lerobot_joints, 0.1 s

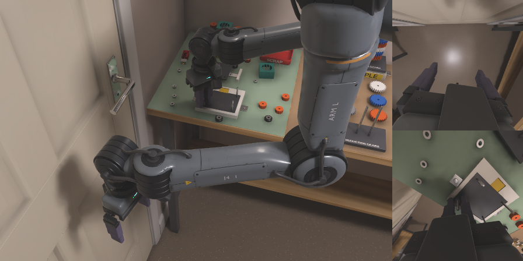R joints -1 -2 -27 83 21 -83 35, 388 -82 30, 0 0 -100, -49 -87 0, 18. L joints -10 -6 31 101 -27 -90 -4, 330 380 70, 0 0 -100, 0 -100 0, 94. Torso joints 786. Base. Camera -23 729 852, 33 -61 -72, -88 -47 0
{"right_j1.pos": -0.7, "right_j2.pos": -2.4, "right_j3.pos": -26.8, "right_j4.pos": 83.2, "right_j5.pos": 20.9, "right_j6.pos": -83.2, "right_j7.pos": 35.1, "right_grip.pos": 20, "left_j1.pos": -9.7, "left_j2.pos": -5.7, "left_j3.pos": 30.5, "left_j4.pos": 101.1, "left_j5.pos": -26.8, "left_j6.pos": -89.9, "left_j7.pos": -4.3, "left_grip.pos": 100, "t1.pos": 786.1, "forward.pos": 0.0, "left.pos": 0.0, "turn_left.pos": 0.0}

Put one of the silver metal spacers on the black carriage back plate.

{"right_j1.pos": -0.7, "right_j2.pos": -2.4, "right_j3.pos": -26.8, "right_j4.pos": 83.2, "right_j5.pos": 20.9, "right_j6.pos": -83.2, "right_j7.pos": 35.1, "right_grip.pos": 29, "left_j1.pos": -9.7, "left_j2.pos": -5.7, "left_j3.pos": 30.5, "left_j4.pos": 101.1, "left_j5.pos": -26.8, "left_j6.pos": -89.9, "left_j7.pos": -4.3, "left_grip.pos": 100, "t1.pos": 786.1, "forward.pos": 0.0, "left.pos": 0.0, "turn_left.pos": 0.0}
